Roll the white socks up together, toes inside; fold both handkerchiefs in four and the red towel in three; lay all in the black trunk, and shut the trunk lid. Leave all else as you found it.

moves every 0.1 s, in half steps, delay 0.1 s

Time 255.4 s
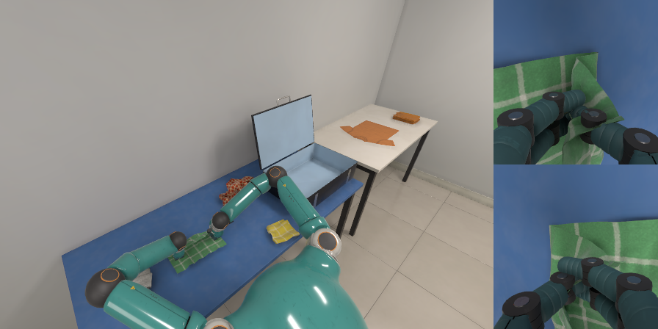C534 R456739445472585545545553429000t500509640i512494642m488501647e530655451 L415740419471585545455447572000t500500643i512500647m488496647e404657333

R525542457510500507500e471524491 L527540458511500506500
R517526473e482516495 L516524474
Re491506495
hold
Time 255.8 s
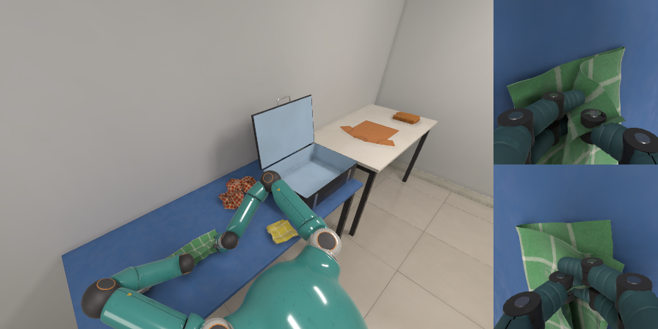C534 R461748436467579552542562433000t500508640i512494642m488501647e524659449 L421748411468579552458438567000t500500643i512500647m488496647e401662330

hold
hold
hold
R501500498t500517487i500488493m500477486 L501500498t500476483i500523486m500524485
R504500497t500502496i500501499m500491493 L502500496t500491493i500508493m500511492
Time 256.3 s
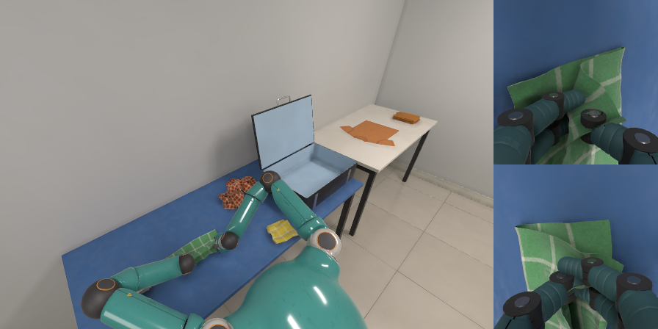C534 R461748437467579552542561433000t500509640i512494642m488501647e524659449 L421748411468579552458439567000t500500643i512500647m488496647e401662330

R504500497t500485503i500516504m500507499 L502500496t500509501i500492499m500495498
R502500496t500479505i500520504m500514500 L502500496t500516502i500486500m500489499
R502500496t500473507m500517502 L502500496t500519504i500484501m500489500
R503498495t500478508i500509505m500512503 L503498495t500512504i500490501m500495501
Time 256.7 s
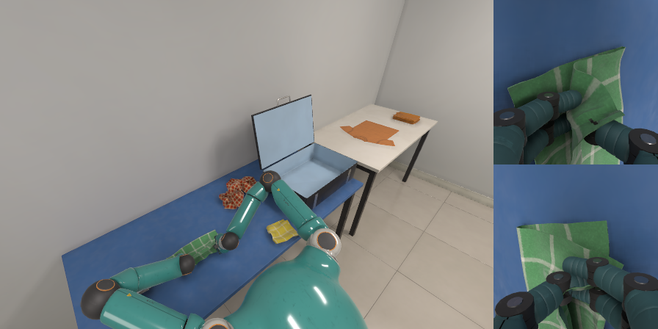C534 R462748436467579552542561433000t500506638i512498641m488500644e524659449 L421748410468579552458439567000t500506643i512493646m488491646e401662330

R506494488t500468508i500518506m500522504 L508496489t500507501i500493500m500494500
R512492481t500463507i500521507m500528505 L512492481t500503500i500497500m500496500
R514490478t500462507m500532505 L514490478m500497500
R513490480t500464508m500536506 L513490480
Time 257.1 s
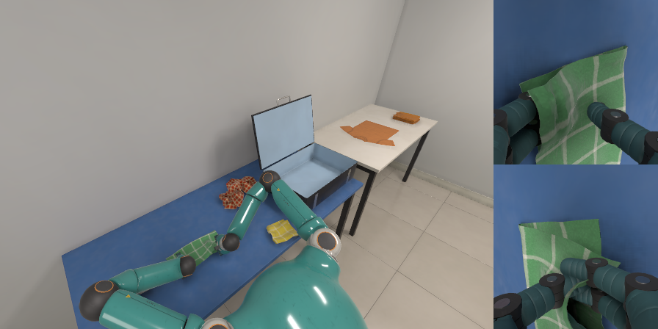C534 R464747433467579552542561433000t500499635i512495638m488501641e523658448 L423747407468579552458439567020t500519646i512482646m488482646e401662328

R506494488t500481505i500516505m500520503 L508494489
R502498496t500505502m500496500
Rt500511502m500488500 L500500500
Rt500510501m500488499
